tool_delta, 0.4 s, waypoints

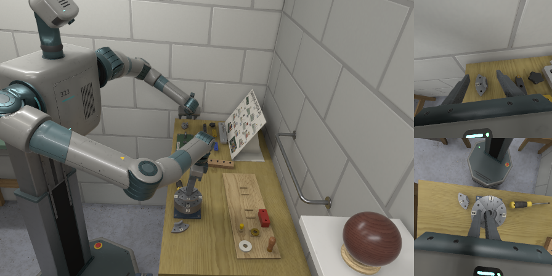R -1 911 977, -17 98 -1, -1 1 100, 12. L -43 974 1725, -8 70 71, 100 2 10, 80. Camera 1043, 5 54 84, 100 -8 0

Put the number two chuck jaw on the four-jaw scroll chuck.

R500500499500500500488 L496500507501501499500
